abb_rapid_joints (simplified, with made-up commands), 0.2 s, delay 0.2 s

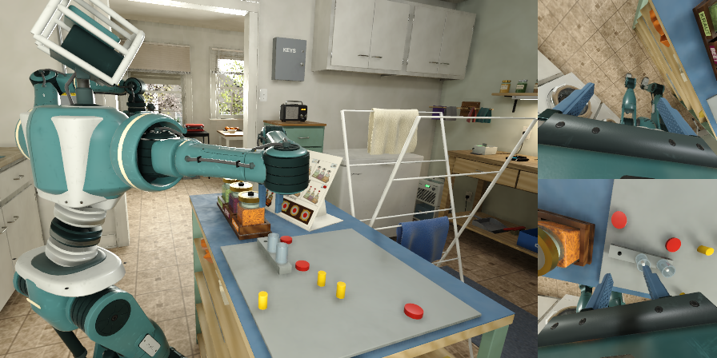R joints 90 88 -85 125 -87 94 -130, 331 -371 158, 0 1 -100, -21 -98 -1, 52. L joints 144 53 -121 120 -57 88 -122, 352 221 288, 0 0 -100, 0 -100 0, 110. Torso joints 424. Base. Camera -436 -784 469, 85 46 -25, 49 -87 3
T_ROB_R: MoveAbsJ [90.2,88.1,-84.7,125.2,-86.5,94.0,-130.3], v10, fine, tool0;
T_ROB_R: g_MoveTo 52.5;
T_ROB_L: MoveAbsJ [143.5,53.0,-121.1,119.8,-57.2,88.2,-122.4], v10, fine, tool0;
T_ROB_L: g_MoveTo 110.0;
Set_torso [423.8];
Set_base [0.0,0.0,0.0];

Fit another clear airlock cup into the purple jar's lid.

T_ROB_R: MoveAbsJ [84.9,95.5,-88.4,126.2,-91.2,86.8,-139.2], v150, fine, tool0;
T_ROB_L: MoveAbsJ [143.5,52.9,-121.1,119.8,-57.2,88.2,-122.4], v10, fine, tool0;
